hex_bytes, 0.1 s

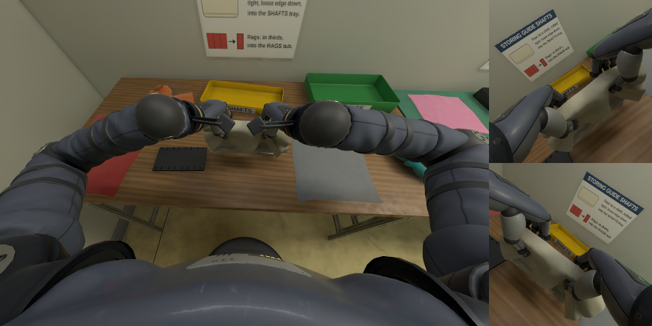R 56 350 318, -19 97 17, -16 -21 97, 5, tips 17 40 122, 21 63 125, 4 58 124, -12 57 122, -28 60 109. L -52 350 325, 22 97 15, -26 20 -95, 10, tips 15 -34 124, 21 -61 125, 4 -57 125, -13 -53 122, -27 -55 109. Base. Head 3 58. Camera 1351, 0 85 53, 100 0 0

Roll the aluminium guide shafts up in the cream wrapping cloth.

800800800800800800FFF800800800800800800800800800800800800800800800800800800800800800EBF8008008008008008008008008008008008008008008007EC800800800800
